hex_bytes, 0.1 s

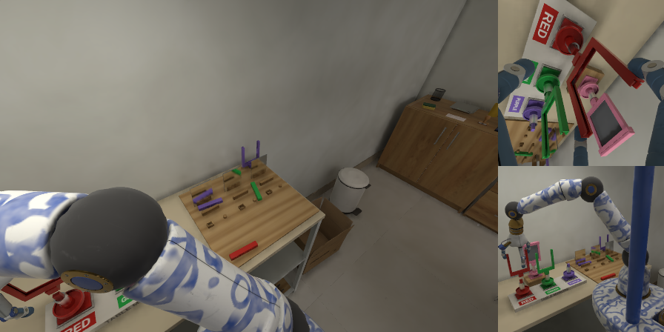R -497 497 195, -19 95 26, -55 -32 77, 115, tips 0 -65 146, 57 32 146, -57 33 146. Base. Camera 1618, 0 65 76, 100 0 0

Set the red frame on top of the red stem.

80B7E58298008008004C5800800800800800800800800800800800800
